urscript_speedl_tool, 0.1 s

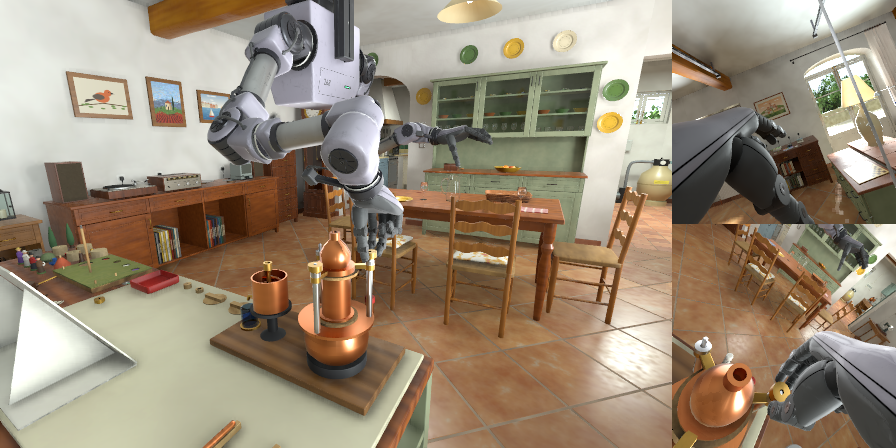R 62 203 587, 0 100 0, 50 0 86, 23, tips 16 27 125, 22 65 125, 5 65 125, -11 40 66, -27 37 59. L 458 41 1125, 42 71 -57, -70 65 28, 96, tips 15 12 123, 26 -105 124, 5 -106 125, -16 -106 122, -40 -102 103. Base. Camera 467, 0 25 97, 100 1 0

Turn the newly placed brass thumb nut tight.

speedl(in_tool([0.000, -0.008, 0.009, 0.04, 0.02, 2.18]), a=5) # right
rq_move(238) # right
set_thumb([-0.007, -0.047, 0.003]) # right
set_index([-0.002, -0.019, 0.000]) # right
set_middle([0.000, -0.020, 0.000]) # right
set_ring([0.000, 0.000, 0.000]) # right
set_little([0.000, 0.000, 0.000]) # right
speedl(in_tool([0.000, 0.000, 0.000, 0.00, 0.00, 0.00]), a=5) # left
rq_move(0) # left
set_thumb([0.000, 0.000, 0.000]) # left
set_index([0.000, 0.000, 0.000]) # left
set_middle([0.000, 0.000, 0.000]) # left
set_ring([0.000, 0.000, 0.000]) # left
set_little([0.000, 0.000, 0.000]) # left
set_base([0.000, 0.000, 0.00])
